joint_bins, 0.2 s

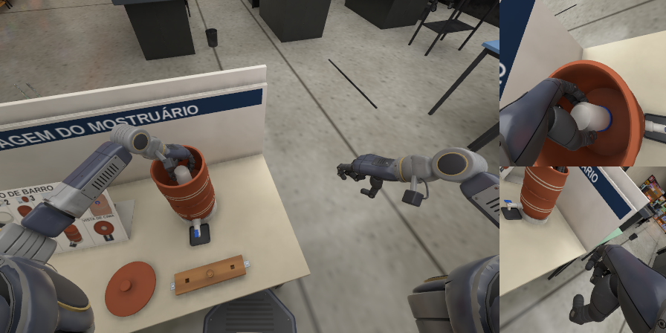R joints 91 74 -98 104 99 -54 -41, 414 -299 362, 2 7 -100, 69 72 7, 29, tips 16 16 107, 16 78 108, 6 43 74, -10 40 66, -21 39 60. L joints 58 56 -84 85 63 -66 -16, 512 236 286, -14 11 -98, -77 61 18, 45, tips 15 -15 124, 24 -75 125, 6 -75 125, -10 -40 61, -21 -39 55. Torso joints 775. Base. Head 0 54. Camera 106 -1 886, 59 0 -81, 0 -100 0

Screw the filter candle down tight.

128 128 128 128 128 128 128 78 128 128 128 128 128 128 128 128 128 128 128 128 128 128 128 113 139 133 100 175 112 28 80 128 128 128 128 128 128 128 128 128 128 128 126 128 128 127 128 128 128 128 128 128
